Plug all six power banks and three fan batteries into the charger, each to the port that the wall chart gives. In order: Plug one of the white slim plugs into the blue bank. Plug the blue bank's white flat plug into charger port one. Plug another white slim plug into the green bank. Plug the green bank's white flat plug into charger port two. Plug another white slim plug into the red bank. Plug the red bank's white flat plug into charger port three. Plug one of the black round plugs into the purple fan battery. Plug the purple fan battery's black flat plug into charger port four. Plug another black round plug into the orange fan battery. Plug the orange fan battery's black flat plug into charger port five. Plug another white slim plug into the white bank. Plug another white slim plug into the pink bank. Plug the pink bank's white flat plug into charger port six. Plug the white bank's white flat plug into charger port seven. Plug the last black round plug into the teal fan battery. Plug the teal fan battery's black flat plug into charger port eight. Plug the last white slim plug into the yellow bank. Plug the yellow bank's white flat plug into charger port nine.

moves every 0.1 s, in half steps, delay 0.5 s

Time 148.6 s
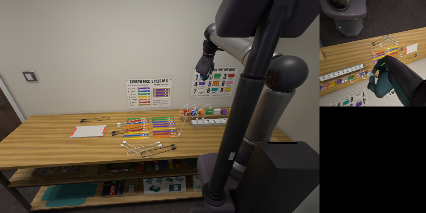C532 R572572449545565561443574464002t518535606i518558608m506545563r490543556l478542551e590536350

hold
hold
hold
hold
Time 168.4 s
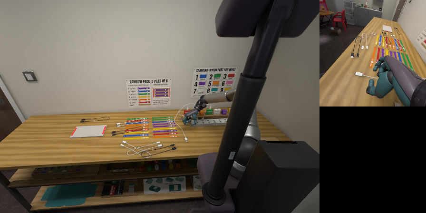C532 R560685476497589454400500506015t517526606i517568608m506543574r490540566l479539559e624594434

hold
hold
R502498500
hold
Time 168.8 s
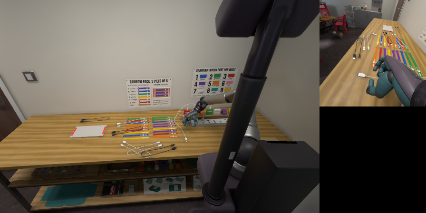C532 R560686474497587450400500506015t517526606i517568608m506543574r490540566l479539559e623596435

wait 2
R485514495500494500500
R471530491500490500500
R459544488500486500500
R456546486500484500500
R469534489
hold
R494506497
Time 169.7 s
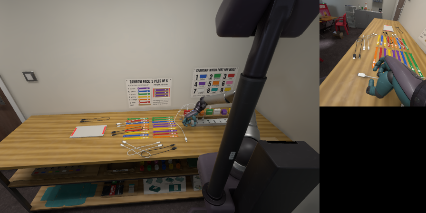C532 R559687474497586450400500505015t517526606i517568608m506543574r490540566l479539559e623596435

hold
hold
hold
R501506486502498500500
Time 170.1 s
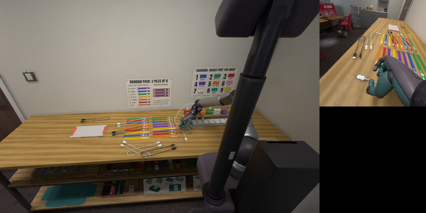C532 R553693473501586449400500497015t517526606i517568608m506543574r490540566l479539559e618602439

R501514474
R502526458500496500500
R501536450500494500500
R501550452
R500560462500496500500
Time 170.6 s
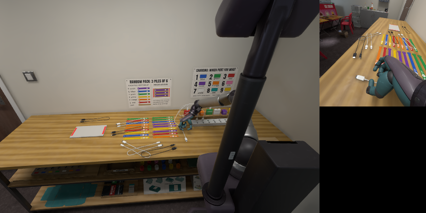C532 R553694473501586450400500497015t517526606i517568608m506543574r490540566l479539559e617602439

R501558476
R501550486
R501532492
hold
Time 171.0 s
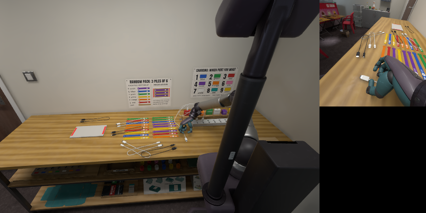C532 R553698467503587450400500495015t517526606i517568608m506543574r490540566l479539559e618602439

R502506498
hold
hold
Rt500505500i500495500
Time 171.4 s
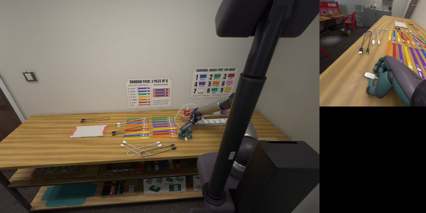C532 R553707463503586450400500493015t517526606i517568608m506543574r490540566l479539559e618607440

hold
hold
Ri501496501
Ri500496501
Rt499502501i500496501
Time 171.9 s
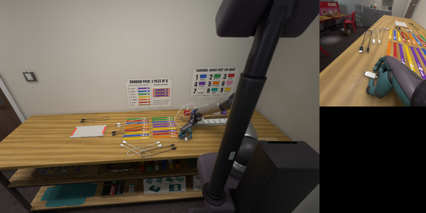C532 R553708463503587450400500493015t517526606i517568607m506543574r490540566l479539559e618608440

Rt499503500i500495500
Rt500499500i500499500
Rt500506497i501494496m500500499r500500499l500500499
Rt501514493i502488492m500500497r500500497l500500498
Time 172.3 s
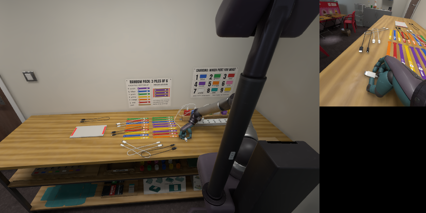C532 R553708463503587450400500493007t518530606i518562607m506543574r490540566l479539559e618608440

R502502498t502519491i504484490l501500497
R502494498t502518491m500500497r500500497
R502486498502500500500t502518490i504482490m500500497r500500497l501501497
R510468503512500501500m500500497
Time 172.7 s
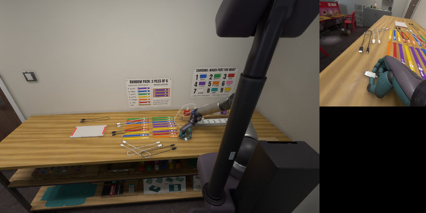C532 R553708463503587450400500493006t518531606i518560608m506543574r490540566l479539559e618608440

R521448510526500501500t501514492i503485492m500500497r500500497l500500498
R541428524545498503500t500510495i502490494m500500497r500501497l500500498
R558416534559498504500t499508496i501491495m500500497l500500498
R573412545567498505500i501491495m500500497r500501497l500501498
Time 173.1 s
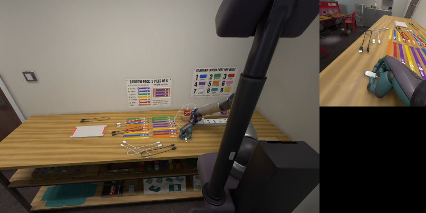C532 R553708463503587450400500493004t518532606i518560607m507543570r490540562l479539556e618608440

R582414550571498507500
R590420555571498507500
R593426559571498507500m500501499r500501499l500501499
R597436564573498504500
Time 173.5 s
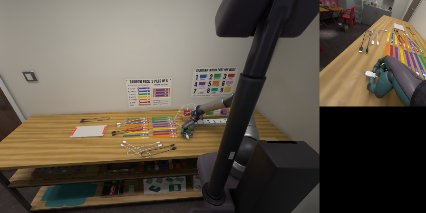C532 R556701466503593464400500493004t519532606i518560608m507543566r490541559l479540553e622600437

R598448568573498504500
R598466576573498506500
R597482582571498507500t500509495m500501500r499501500l500501500
R596500589571498507500
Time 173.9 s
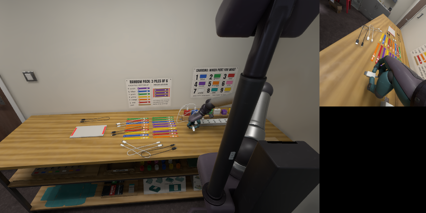C532 R569688476499600502400499492004t518532606i518560608m507543564r490541557l479540552e635585424

R594512591569498507500t501508496
R594524593567498507500t501510495i502489494
R590528591565498507500t501512494i503487493
R579528582557500506500t500510495i502489494m500500499
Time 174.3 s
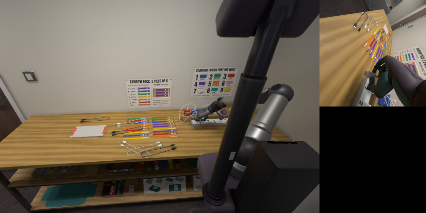C532 R584680489496592540400500490005t518532606i518560608m507544563r490542556l478541551e650583411

R563526566547500503500t501512494i502487493
R543518542530502501500t501514493i501486492
Rt501510495i502490494r500501499
Rt501508496i502491495
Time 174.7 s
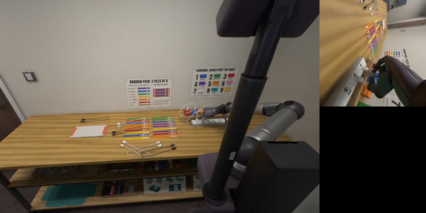C532 R599681505492570571401499489005t518532606i518560608m507545563r490543556l478542551e666602403

hold
hold
hold
hold
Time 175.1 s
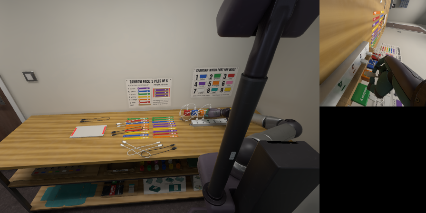C532 R608684516490552585401500488005t518532607i518560608m507545562r490543556l478542551e671627399

hold
R496498496
hold
hold
R498498498
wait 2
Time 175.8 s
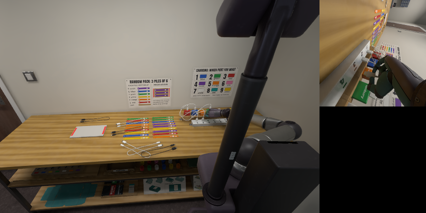C532 R609684516491550586401500489005t518532606i518560608m507545562r490544556l478542551e671630398

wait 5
R500510496500500502500
R500524496
R502534496
R502536496500502502500
R502530496
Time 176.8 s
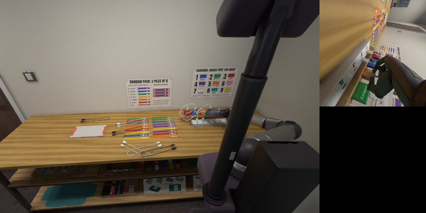C532 R609684516491550586401500489005t518532606i518560608m507545562r490544556l478542551e671629398

R500522496
R500512498
R498508498
R498506498
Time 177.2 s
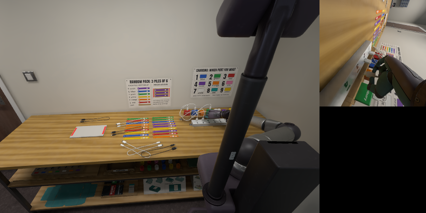C532 R609688516490550586401499489005t518532606i518560608m507545562r490544556l478542551e671632398

R498506498
R500506498
R500506498
Rt501509496i502490495
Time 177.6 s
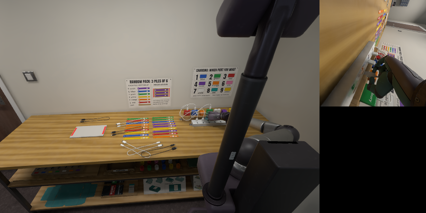C532 R609692515491550586401499490005t518532606i518560608m507545562r490544556l478542551e671636397

R500506498
Rt501511495i502488494
Rt501513493i501486492
Rt502515492i502485491
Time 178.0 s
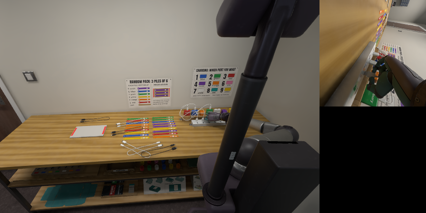C532 R609693515491550586401499490005t518532606i518560608m507545562r490544556l478542551e671637397

Rt503517491i504483489
Rt503519490i504481488
Rt503520489i504480487
R500502498500500502500
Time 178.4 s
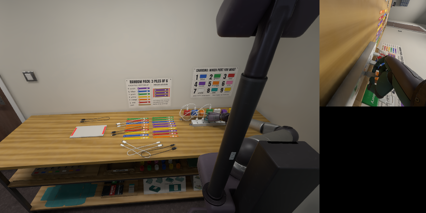C532 R609693515491550586401499490005t517533606i519560609m507545562r490544556l478542551e671637397

R502506500499500508500
R504510500500500516500
R504514500500500518500
R504516498500500516500
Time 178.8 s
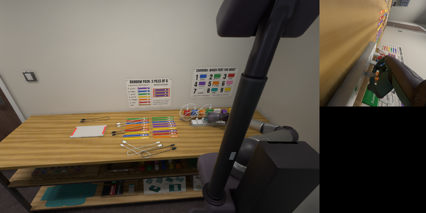C532 R609693515491550586401499490005t517533606i518560609m507545562r490544556l478542551e671638397

R504518500499500512500
R502520500499500508500
R502522500
R500524500
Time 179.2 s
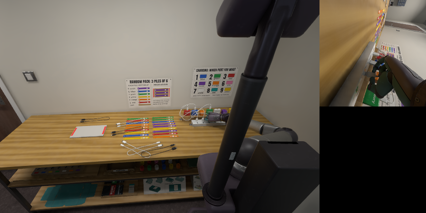C532 R609694515488550586401494490005t516533606i519560609m507545562r490544556l478542551e671640397

hold
R500516500500500498500
R500506498501500490500
R498496498502500482500
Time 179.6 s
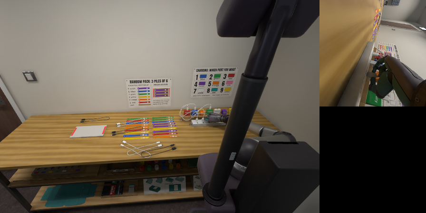C532 R609695515485549586401487490004t514534606i519561609m507545562r490544556l478542551e670645395

R498492498
R500492500501500490500
hold
Rt504515492i502484490
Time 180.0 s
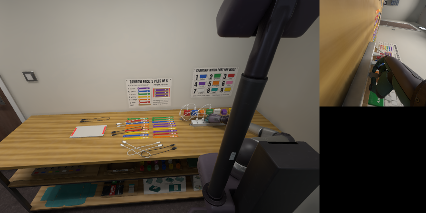C532 R609697515485549586401487490004t513534606i519561609m507545562r490544556l478542551e669647395

Rt503516491
Rt503518490i503482488
Rt503520488i504480487
R498500498
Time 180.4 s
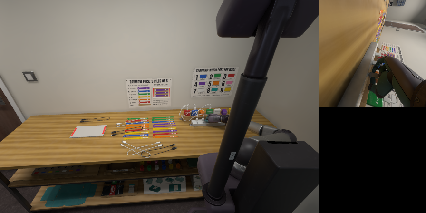C532 R609696515488550586401494490004t515533606i519560609m507545562r490544556l478542551e670643396

R498504498
hold
Rt502516491i504484490
Rt502512493i503487492
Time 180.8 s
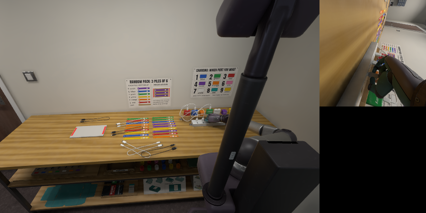C532 R609696516489550586401495490005t516533607i518560609m507545562r490544556l478542551e670642397

Rt502514492i503485491
Rt502516491i504483490
Rt502517490i501482488
Rt505519490i502480487
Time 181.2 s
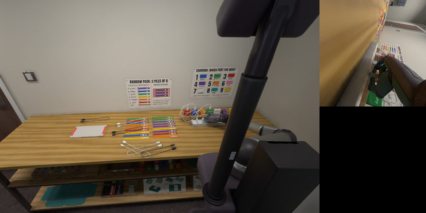C532 R609696515489550586401495490005t516533607i518560609m507545562r490544556l478542551e670642397

Rt505517491i503481488
Rt506518490i503481487
Rt506519489i504480486
Rt503513494i502486492
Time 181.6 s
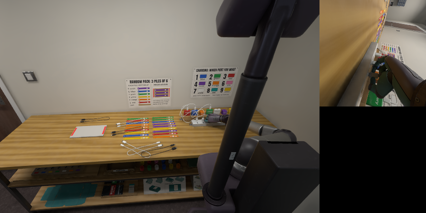C532 R609697515488550586401495490004t514533606i519560609m507545562r490544556l478542551e670642397

Rt501503499i501496499
R500498498t500498500i500501500
Rt500496500i500504500
R500496500t500494500i499507499m500500501r500499501l500500501
